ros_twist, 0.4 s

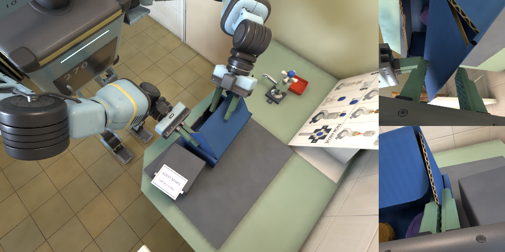R 578 20 104, 97 1 -24, 1 -100 -2, 3. L 586 117 168, 14 -60 -79, 99 3 15, 40. Base. Camera 686 -175 672, -25 35 -90, 78 63 3

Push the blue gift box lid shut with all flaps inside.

right_twist: {linear: {x: 0.000, y: 0.000, z: -0.001}, angular: {x: -0.01, y: 0.01, z: 0.00}}
right_gripper: {position: 0.015}
left_twist: {linear: {x: 0.001, y: 0.002, z: 0.002}, angular: {x: 0.00, y: -0.01, z: 0.00}}
left_gripper: {position: 0.039}
cmd_vel: {linear: {x: 0.000, y: 0.000}, angular: {z: 0.000}}
